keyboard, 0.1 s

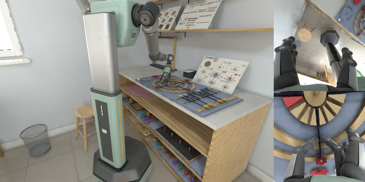R 302 476 1429, -10 99 -7, -86 -12 -49, 0, tips 0 -10 145, 23 79 145, 0 8 146, -23 78 145. L -225 -7 1562, 0 100 0, 85 0 -53, 126, tips 0 76 145, 23 -74 147, 0 -74 147, -23 -74 147. Base. Camera 1308, -1 38 92, 100 2 0

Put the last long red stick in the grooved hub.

R> z2 thumb 0 -7 3 middle 0 11 5
